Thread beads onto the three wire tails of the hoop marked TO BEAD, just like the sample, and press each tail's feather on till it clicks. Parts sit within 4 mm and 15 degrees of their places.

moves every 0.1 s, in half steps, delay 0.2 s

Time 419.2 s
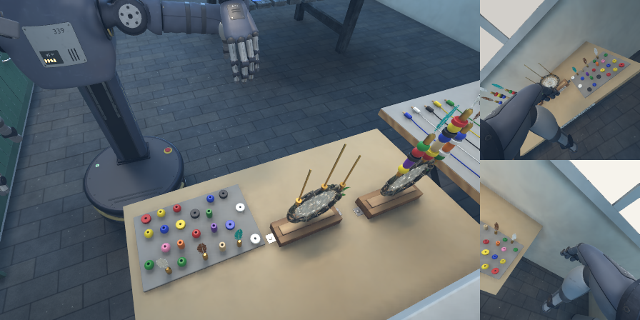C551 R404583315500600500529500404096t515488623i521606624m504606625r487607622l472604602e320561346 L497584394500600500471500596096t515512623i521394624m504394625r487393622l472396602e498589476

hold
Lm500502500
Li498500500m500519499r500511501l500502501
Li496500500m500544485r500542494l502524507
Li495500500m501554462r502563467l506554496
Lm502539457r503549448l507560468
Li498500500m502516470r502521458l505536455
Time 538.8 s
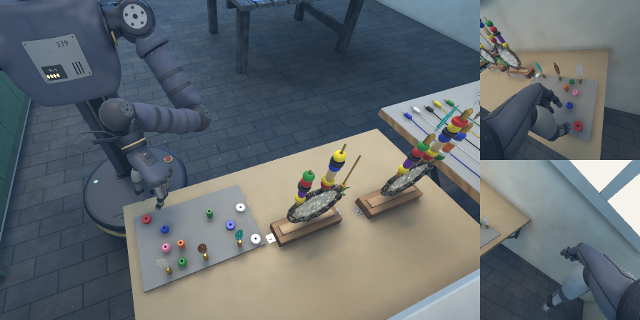C551 R371583292500600500541500409096t515488623i521606624m504606625r487607622l472604602e288569325 L446639329484594470411499546021t515478624i516428625m506457574r490460566l478461559e467642410

L494510500
hold
hold
hold
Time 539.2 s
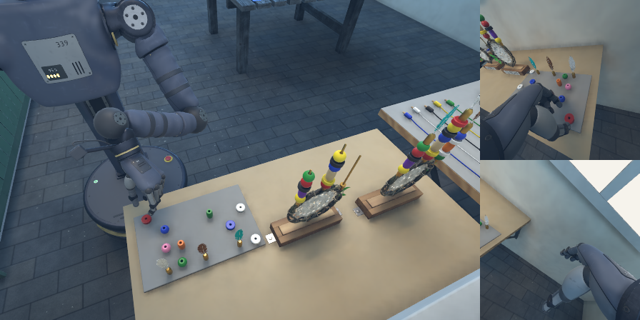C551 R371583292500600500541500409096t515488623i521606624m504606625r487607622l472604602e288569325 L440645328484594470412500548021t515478624i516428625m506457574r490460566l478461559e463644411

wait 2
L499516492
L497532486
L497542490
L496542496
L498534500
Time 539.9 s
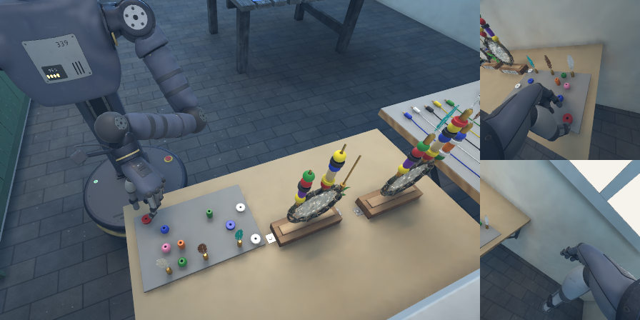C551 R371583292500600500541500409096t515488623i521606624m504606625r487607622l472604602e288569325 L440648327484594470412500548021t515478624i516428625m506457574r490460566l478461559e463645412

L500520500t500496500i500503500
L502510500t500495500i500504500
L500506500
Lt500496500i500504500
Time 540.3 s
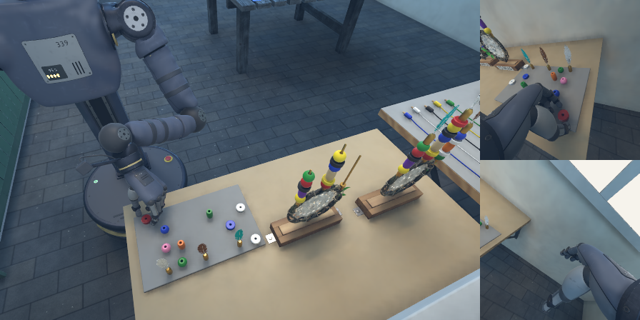C551 R371583292500600500541500409096t515488623i521606624m504606625r487607622l472604602e288569325 L439655326484594470412500548020t515478624i516429625m506457574r490460566l478461559e462647415

Lt499495500i499504500
Li499504500
L502502500t500494500i500504500
L506494502t500493499i501505500
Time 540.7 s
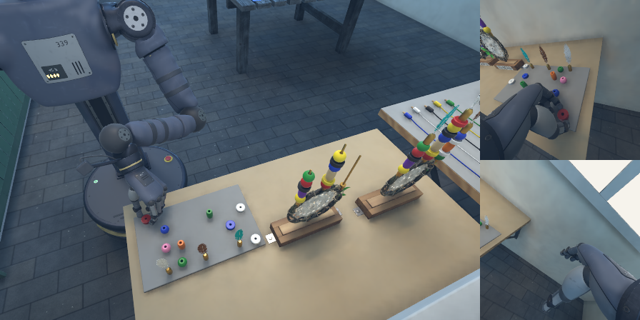C551 R371583293500600500541500409096t515488623i521606624m504606625r487607622l472604602e288569325 L439656326483594470412500548015t515475625i515434625m506457574r490460566l478461559e462647415

L511480507t500496499i501502500e514490495
L521456514t500493498i501507498m500500498r500500498l501499499
L535438519t500495499i500506498m500500497r500500497l501500497
L553426518500496500500t500496499m500500497l501500497
